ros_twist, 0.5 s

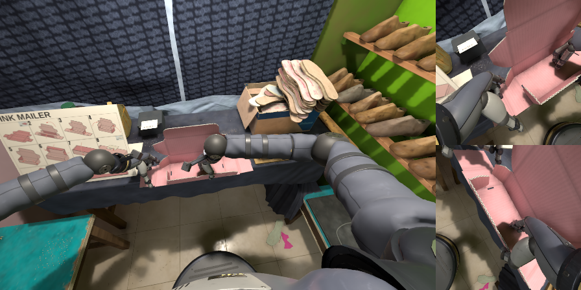R 463 -36 782, -26 -16 -95, 86 41 -30, 63, tips 19 29 119, 21 105 124, 2 110 121, -12 107 122, -28 104 102. L 500 178 797, -21 -33 -92, -97 18 16, 72, tips 15 12 123, 15 -106 123, 6 -43 74, -10 -40 66, -21 -39 60. Base. Head -10 50. Camera 122 -12 1375, 64 -11 -76, -17 -98 0

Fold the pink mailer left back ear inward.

right_twist: {linear: {x: 0.000, y: 0.000, z: 0.000}, angular: {x: 0.00, y: 0.00, z: 0.00}}
right_gripper: {position: 0.062}
right_thumb: {thumb_x: 0.000, thumb_y: 0.000, thumb_z: 0.000}
right_index: {index_x: 0.000, index_y: 0.000, index_z: 0.000}
right_middle: {middle_x: 0.000, middle_y: 0.000, middle_z: 0.000}
right_ring: {ring_x: 0.000, ring_y: 0.000, ring_z: 0.000}
right_little: {little_x: 0.000, little_y: 0.000, little_z: 0.000}
left_twist: {linear: {x: -0.011, y: -0.121, z: 0.025}, angular: {x: 0.59, y: 0.18, z: 0.12}}
left_gripper: {position: 0.071}
left_thumb: {thumb_x: 0.000, thumb_y: 0.000, thumb_z: 0.000}
left_index: {index_x: 0.000, index_y: 0.000, index_z: 0.000}
left_middle: {middle_x: 0.000, middle_y: 0.000, middle_z: 0.000}
left_ring: {ring_x: 0.000, ring_y: 0.000, ring_z: 0.000}
left_little: {little_x: 0.000, little_y: 0.000, little_z: 0.000}
cmd_vel: {linear: {x: 0.000, y: 0.000}, angular: {z: 0.000}}
head: {pan: 0.00, tilt: 0.00}
